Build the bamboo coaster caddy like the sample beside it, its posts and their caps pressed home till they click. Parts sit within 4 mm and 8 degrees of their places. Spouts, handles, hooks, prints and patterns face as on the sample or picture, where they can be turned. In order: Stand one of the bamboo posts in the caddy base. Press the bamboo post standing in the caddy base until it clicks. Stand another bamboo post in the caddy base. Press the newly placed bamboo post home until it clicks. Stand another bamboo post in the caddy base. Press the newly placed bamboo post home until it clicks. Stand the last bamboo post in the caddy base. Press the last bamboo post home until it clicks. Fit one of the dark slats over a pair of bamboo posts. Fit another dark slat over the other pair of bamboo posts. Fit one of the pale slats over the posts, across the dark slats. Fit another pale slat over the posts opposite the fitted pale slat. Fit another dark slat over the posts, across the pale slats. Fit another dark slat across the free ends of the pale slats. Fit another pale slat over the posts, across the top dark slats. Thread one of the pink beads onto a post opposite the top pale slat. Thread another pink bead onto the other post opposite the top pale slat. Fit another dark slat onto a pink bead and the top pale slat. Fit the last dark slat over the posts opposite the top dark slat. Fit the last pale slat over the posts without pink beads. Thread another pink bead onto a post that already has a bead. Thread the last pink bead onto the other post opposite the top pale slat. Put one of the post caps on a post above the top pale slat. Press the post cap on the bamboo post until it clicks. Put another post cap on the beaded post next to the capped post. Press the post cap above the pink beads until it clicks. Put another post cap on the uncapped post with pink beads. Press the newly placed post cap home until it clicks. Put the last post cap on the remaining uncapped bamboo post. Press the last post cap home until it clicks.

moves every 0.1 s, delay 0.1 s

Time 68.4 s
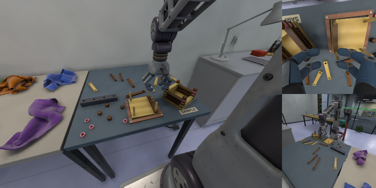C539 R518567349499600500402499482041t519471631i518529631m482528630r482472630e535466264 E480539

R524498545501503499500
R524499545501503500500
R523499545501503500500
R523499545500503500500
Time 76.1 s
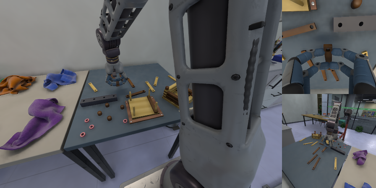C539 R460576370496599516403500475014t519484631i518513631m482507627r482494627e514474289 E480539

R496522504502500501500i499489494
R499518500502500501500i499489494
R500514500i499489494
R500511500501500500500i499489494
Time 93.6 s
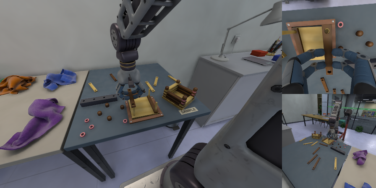C539 R485572334499600499403499478015t519484629i518514629m482515629r482484629e532467264 E480539

R500509500
R500505500
hold
hold
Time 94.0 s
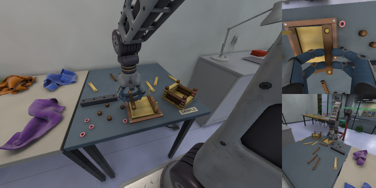C539 R485575334499600499402499478015t519484629i518514629m482515629r482484629e531467265 E480539

hold
R500514500t500502499i500496498m500495498r500505498
R500528500t500499500i500499500m500499500r500501500
R500530500i500501500m500501500r500499500
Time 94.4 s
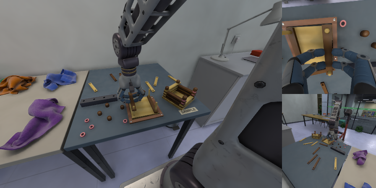C539 R485581334499600499402499478015t519483630i518514629m482515630r482484630e529467268 E480539

R500523500
R500514500t500499500i500501500m500501500r500499500
R500507500i500501500m500501500
R500503500t500495500i500504500m500504500r500496500
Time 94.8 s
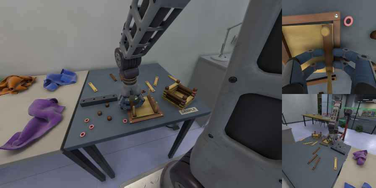C539 R485588334499600499402499478018t519482630i518516629m482517630r482483630e527468272 E480539

R500501500t500496500
Rm500504500r500495500
Rt500498500r500496500
Rm500501500
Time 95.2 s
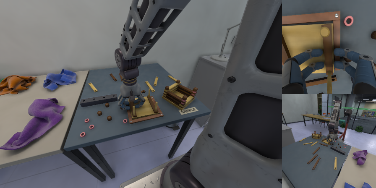C539 R485588334499600500402499478026t519478629i518519629m482521630r482479629e527468272 E480539

R500499500t500495501i500505500m500504500r500493500
R500496500t500491502i500508501m500507501r500490501
R500488500t500493501i500508501m500507501r500493501
R500479500t500498500r500498501
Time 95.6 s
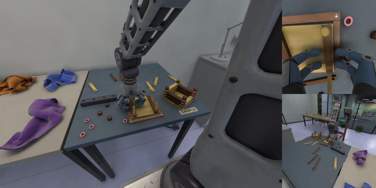C539 R485587334499600499402499478037t519472631i518524630m482525630r482472630e527468272 E480539

R500466501t500501500
R502456504500502500500
R510461515500505500500
R518475529500507500500
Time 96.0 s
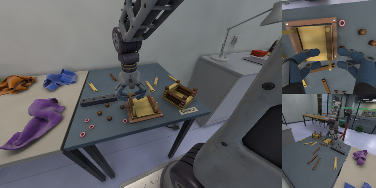C539 R486571335499600500402499480041t519471631i518528630m482528631r482471630e532467265 E480539

R524492540500508500500
R527504545500508499500
R528509547500508499500
R529509547501509500500
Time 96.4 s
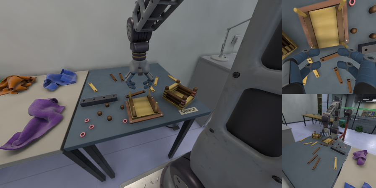C539 R496569353499600499400499492041t519471631i518528630m482528631r482471630e530467271 E480539

R529509547501509500500
R528509546501508499500
R528510546500508499500
R528509546501509500500
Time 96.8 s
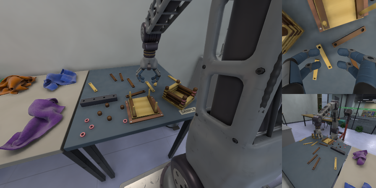C539 R509572373499600500400499505041t519471631i518528630m482528631r482471630e529471287 E480539

R529509547501509500500
R528510545501509499500
R525514541500508499500
R520517534500507500500
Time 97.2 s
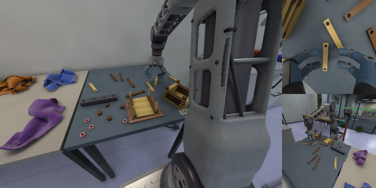C539 R521577393499600500402500518041t519471631i518528630m482528631r482471630e531477304 E480539

R512519520501505500500
R504517506501504500500
R500510500
hold
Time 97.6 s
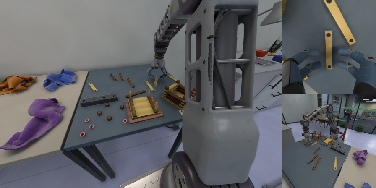C539 R526584400499600500403499525041t519471631i518528630m482528631r482471630e533483314 E480539

hold
hold
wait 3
R500508500t500504500i500497500m500496500r500503500
R500515500t500506500i500495500m500495500r500505500
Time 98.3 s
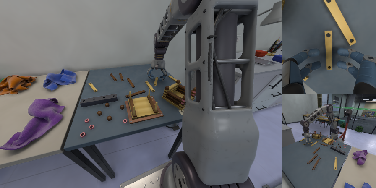C539 R526585400499600500403499525041t519471631i518528630m482528631r482471630e532483315 E480539

R500516500m500495500
R500511500t500503500i500495500m500495500r500505500
R500508500t500502500i500495500m500495500r500505500
R500504500i500495500m500495500
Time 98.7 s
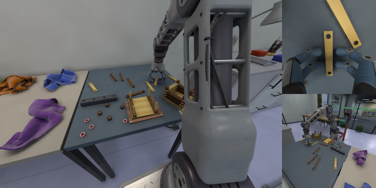C539 R526590400499600500403499525030t519477631i518523630m482523631r482476630e532484317 E480539

R500502500t500502500i500495500m500495500r500504500
Rt500503500i500495500m500495500r500504500
Rt500503500i500495500m500495500r500504500
Rt500504500i500495500m500495500r500504500
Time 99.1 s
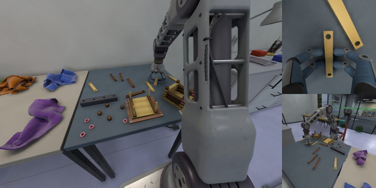C539 R526591400499600500403499525021t519480630i518517630m482516630r482482630e532484317 E480539

Rt500504500i500495500m500498500r500500501
Rt500499500i500500501m500499500
R500500500t500501499i500496498m500496498r500504498
R500494499t500504498i500493496m500492496r500509496
